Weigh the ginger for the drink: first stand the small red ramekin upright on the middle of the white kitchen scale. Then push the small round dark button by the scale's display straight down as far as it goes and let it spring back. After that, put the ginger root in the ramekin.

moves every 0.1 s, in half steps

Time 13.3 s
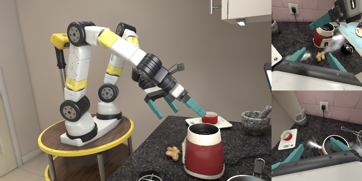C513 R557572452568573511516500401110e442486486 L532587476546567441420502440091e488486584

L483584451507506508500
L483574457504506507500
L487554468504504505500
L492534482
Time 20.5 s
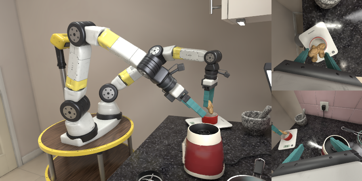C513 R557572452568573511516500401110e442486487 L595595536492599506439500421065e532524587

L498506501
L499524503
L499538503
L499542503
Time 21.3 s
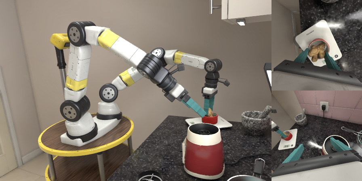C513 R557572452568573511516500401110e442486487 L596608536492599506439500421065e534528588

L498504501500500500513
hold
hold
hold
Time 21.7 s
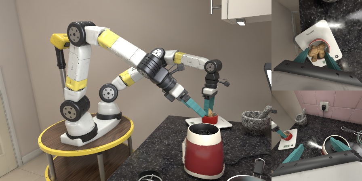C513 R557572452568573511516500401110e442486487 L596608536492599506439500421077e534528588

hold
hold
hold
hold
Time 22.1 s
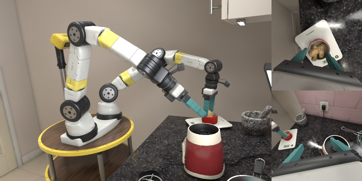C513 R557572452568573511516500401110e442486487 L596608536492599506439500421078e534528588

L496480501
L496460501
L491440503496498493500
L482430510490496484532
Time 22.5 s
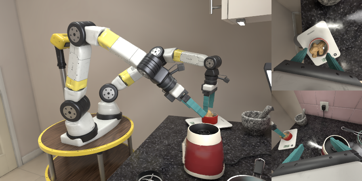C513 R557572452568573511516500401110e442486487 L596603536492600506439500421078e531524589

L476436516484496478500
L472450516481494475500e437438570
L472460516481494475500
L470462517480494473500
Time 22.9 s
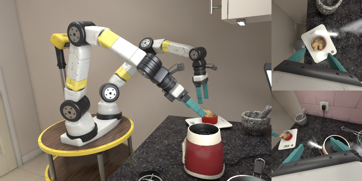C513 R557572452567573511516500401110e442486487 L590589540512599493443501418101e517509604

L470462517481494475500
L473466515482494479500
L480474511486496484500
L485482507492498488500
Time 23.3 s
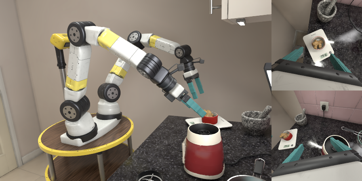C513 R557572452567573511516500401110e442486487 L585583543529594482446500416110e499497611

L491490505496498495500
hold
hold
hold
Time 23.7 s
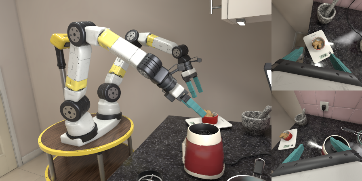C513 R557572452568573511516500401110e442486487 L584582544531593480447500415110e496496612

hold
hold
hold
hold
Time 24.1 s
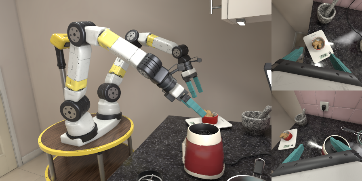C513 R557572452568573511516500401110e442486487 L584582544531593480447500415110e496496612

hold
hold
hold
hold
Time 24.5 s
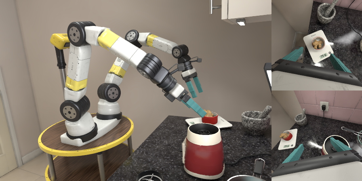C513 R557572452568573511516500401110e442486487 L584582544531593480447500415110e496496612

done
